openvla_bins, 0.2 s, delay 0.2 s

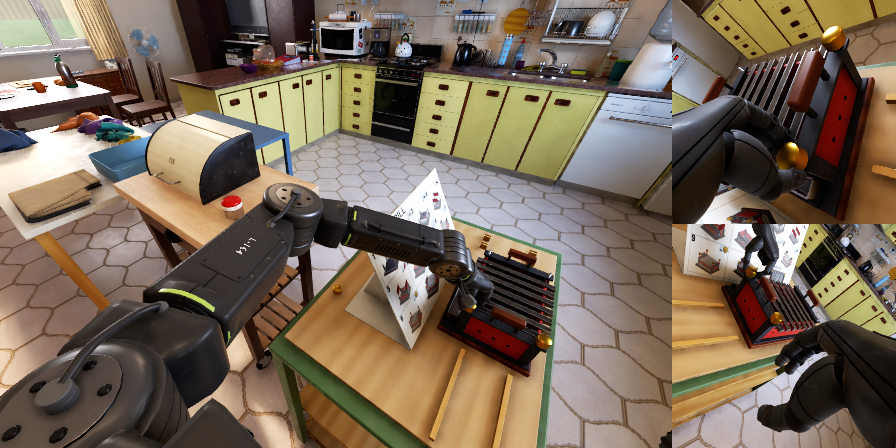R 432 304 326, 0 71 70, 2 -70 71, 40, tips 12 13 104, 20 66 105, 6 66 105, -9 34 55, -18 32 50. L 302 183 619, 1 78 62, -97 16 -20, 16, tips 14 -23 104, 21 -54 106, 5 -49 105, -9 -36 47, -18 -35 43. Base. Head 36 38. Camera 655, 0 -78 -62

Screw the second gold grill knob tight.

128 128 128 128 128 128 129 128 128 128 128 128 128 128 128 128 128 128 128 128 128 128 128 128 128 128 128 128 69 128 130 128 128 126 128 128 126 128 128 128 128 128 128 128 128 128 128 128 128
